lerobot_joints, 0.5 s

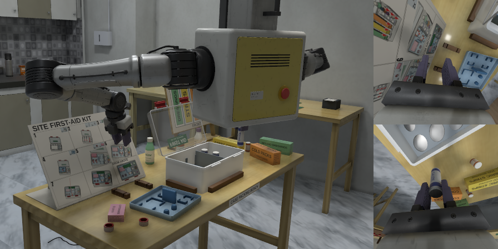R joints 95 68 -120 133 73 -70 -24, 349 -303 190, 0 0 -100, 100 3 0, 26. L joints 81 62 -106 125 70 -53 7, 422 230 179, 18 -30 -94, -87 -50 0, 32. Torso joints 406. Base. Camera -896 827 588, 81 -54 -23, -55 -83 3
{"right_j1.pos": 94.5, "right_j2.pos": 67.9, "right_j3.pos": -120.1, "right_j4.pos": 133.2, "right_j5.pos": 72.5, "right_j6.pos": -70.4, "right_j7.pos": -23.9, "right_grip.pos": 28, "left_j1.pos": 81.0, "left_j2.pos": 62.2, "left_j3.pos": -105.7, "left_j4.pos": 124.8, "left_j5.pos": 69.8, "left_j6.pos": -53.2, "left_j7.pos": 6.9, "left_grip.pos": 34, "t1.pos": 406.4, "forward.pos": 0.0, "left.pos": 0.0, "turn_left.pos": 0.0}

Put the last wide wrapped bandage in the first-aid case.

{"right_j1.pos": 89.7, "right_j2.pos": 52.9, "right_j3.pos": -120.2, "right_j4.pos": 140.1, "right_j5.pos": 65.6, "right_j6.pos": -71.0, "right_j7.pos": -11.3, "right_grip.pos": 1, "left_j1.pos": 81.0, "left_j2.pos": 62.2, "left_j3.pos": -105.8, "left_j4.pos": 124.8, "left_j5.pos": 69.7, "left_j6.pos": -53.1, "left_j7.pos": 7.0, "left_grip.pos": 34, "t1.pos": 407.1, "forward.pos": 0.1, "left.pos": 0.0, "turn_left.pos": 0.0}
